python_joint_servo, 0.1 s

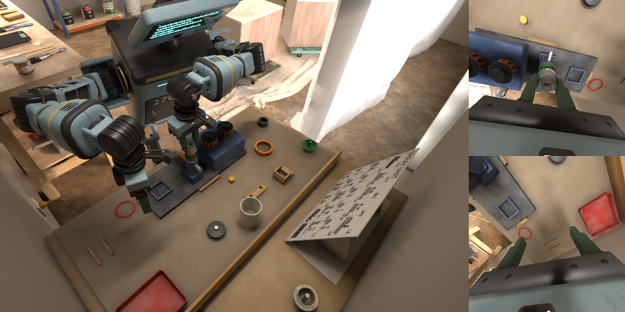R joints 147 42 -106 75 -71 99 131, 577 -317 234, 0 0 -100, 99 -17 0, 88. L joints 140 -7 -92 72 112 -93 90, 456 -112 205, 1 0 -100, 20 -98 0, 35. Torso joints 393. Base. Camera 1027 -373 835, -53 42 -74, 57 82 5
right.servo_j([2.557, 0.729, -1.851, 1.313, -1.235, 1.723, 2.294])
right.gripper.move(0.088)
left.servo_j([2.447, -0.118, -1.600, 1.261, 1.950, -1.619, 1.578])
left.gripper.move(0.035)
torso.move(0.393)
base.move(0.000, 0.000, 0.000)

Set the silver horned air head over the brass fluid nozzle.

left.servo_j([2.427, -0.113, -1.611, 1.282, 1.934, -1.600, 1.589])
left.gripper.move(0.032)
